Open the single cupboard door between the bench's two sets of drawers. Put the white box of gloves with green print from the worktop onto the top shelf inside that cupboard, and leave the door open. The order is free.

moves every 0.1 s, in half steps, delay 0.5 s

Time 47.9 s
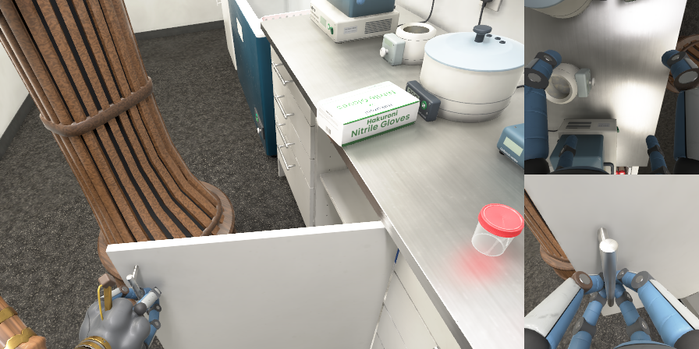C541 R423671351513553584564560452000t500491679i510500679m499509679r489500680e356569352 L572567516500600500445500416195t500610679i610500679m500390679r390500679e488508457

Rt500462501i542500500m501540502r459501499
Rt500458501i539500501m500542502r462501501
Rt500470498i525500499m500527500r474501500
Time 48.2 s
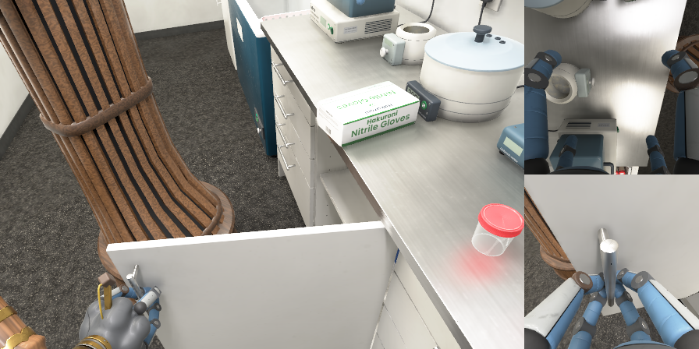C541 R423671351513553584564560452000t500491679i510500680m499509680r489500680e356569352 L572567516500600500445500416195t500610679i610500679m500390679r390500679e488508457

Rt500488498
Rt500499500r495500500
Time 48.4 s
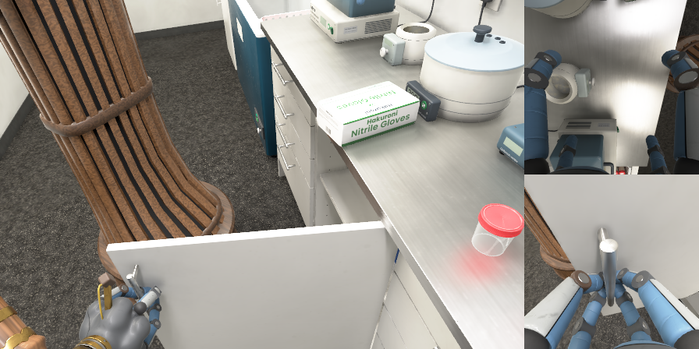C541 R423671351513553584564560452007t500486678i514500678m500513678r486499678e356569352 L572567516500600500445500416195t500610679i610500679m500390679r390500679e488508457

R498494498
R496484481
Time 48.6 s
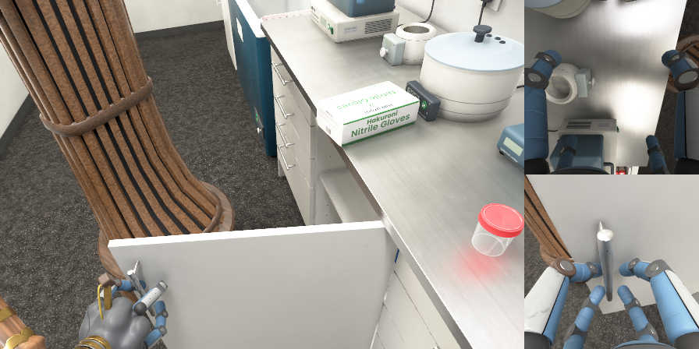C541 R423671351513553584564560452055t500462680i538500680m500536680r463500679e356569352 L572567516500600500445500416195t500610679i610500679m500390679r390500679e488508457

R495468463
R500444454498502498500
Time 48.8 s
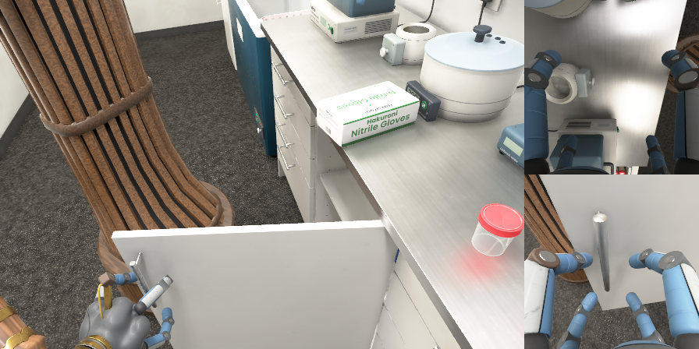C541 R423671351513553584564560452091t500443678i553500679m500553679r447500679e356569352 L572567516500600500445500416195t500610679i610500679m500390679r390500679e488508457

R506422454496504498500e496456471
R513408459496504498500
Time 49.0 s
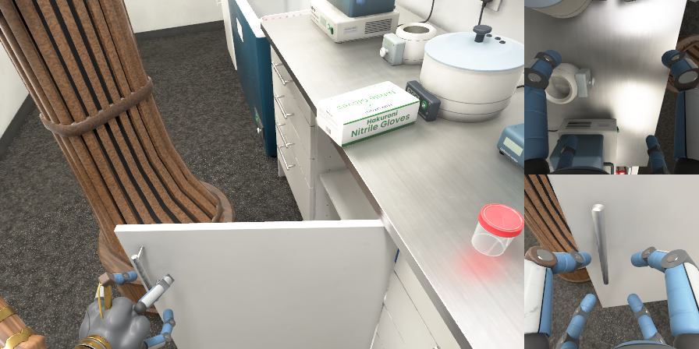C541 R423671351513553584564560452091t500444679i555500679m500555679r446500679e356569352 L572567516500600500445500416195t500610679i610500679m500390679r390500679e488508457

R518404468494506497500
R521402475494506497500e473446476
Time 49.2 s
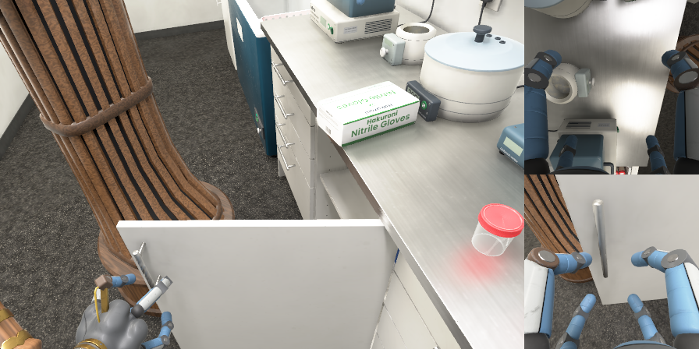C541 R423668347513553584564560452090t500445679i555500679m500555679r446500679e358568351 L572567516500600500445500416195t500610679i610500679m500390679r390500679e488508457

R526400485494508497500e473446476
R535406511494510497500e458448484
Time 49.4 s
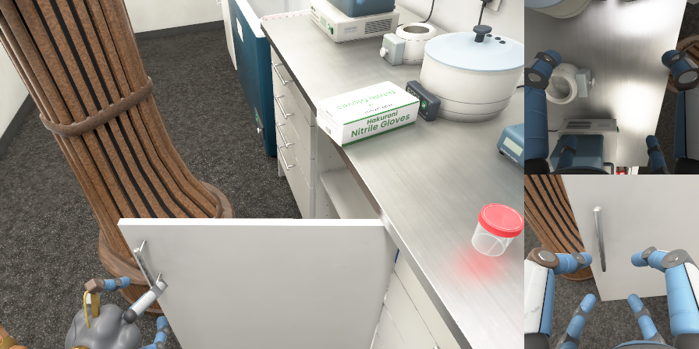C541 R424660341515554583564559450090t500445679i555500679m500555679r446500679e355563348 L572567516500600500445500416195t500610679i610500679m500390679r390500679e488508457

R540414535493510495500e449456489
R544420552493510495500e450462496
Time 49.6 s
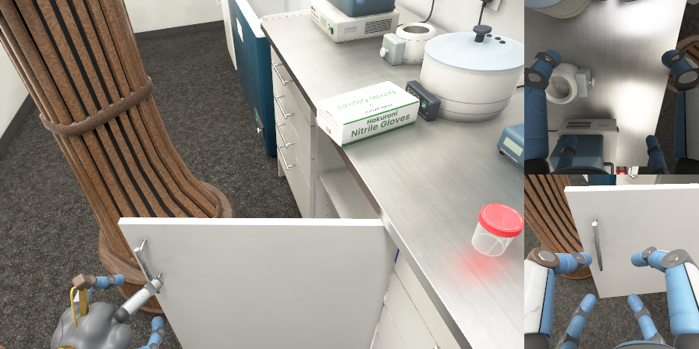C541 R426650337517556581563557448090t500445679i555500679m500555679r446500679e351557345 L572567516500600500445500416195t500610679i610500679m500390679r390500679e488508457

R545424560493512495500e454466498
R546430564491512493500e460468499
